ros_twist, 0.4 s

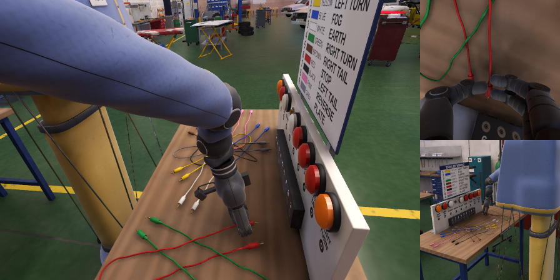R 620 -411 32, 25 -5 -97, -29 95 -12, 4, tips 0 -16 159, 15 9 159, -15 12 161. Base. Camera 624 -799 538, -16 83 -53, 99 16 -6

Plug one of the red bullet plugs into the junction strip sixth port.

twist: {linear: {x: 0.000, y: -0.001, z: 0.032}, angular: {x: 0.00, y: 0.00, z: 0.00}}
gripper: {position: 0.000}
thumb: {thumb_x: 0.000, thumb_y: 0.000, thumb_z: 0.000}
index: {index_x: 0.000, index_y: 0.000, index_z: 0.000}
middle: {middle_x: 0.000, middle_y: 0.000, middle_z: 0.000}
cmd_vel: {linear: {x: 0.000, y: 0.000}, angular: {z: 0.000}}
